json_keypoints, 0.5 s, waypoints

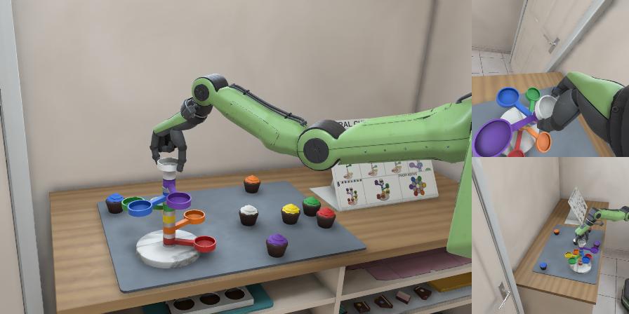R 773 -163 256, 0 0 -100, 100 -2 0, 35, tips 19 11 125, 14 78 125, 6 44 70, -10 43 62. Base. Camera 133 739 671, 42 -84 -34, -88 -46 5
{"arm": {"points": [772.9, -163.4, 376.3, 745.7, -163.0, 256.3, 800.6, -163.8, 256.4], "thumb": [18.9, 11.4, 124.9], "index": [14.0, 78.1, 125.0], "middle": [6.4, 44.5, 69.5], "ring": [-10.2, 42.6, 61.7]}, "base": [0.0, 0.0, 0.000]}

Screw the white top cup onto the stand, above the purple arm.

{"arm": {"points": [772.7, -162.8, 377.3, 744.1, -162.4, 257.2, 801.5, -163.4, 257.3], "thumb": [-2.8, 12.4, 124.5], "index": [34.4, 79.1, 125.6], "middle": [6.4, 44.5, 68.7], "ring": [-10.2, 42.6, 61.8]}, "base": [-0.1, 0.0, 0.000]}
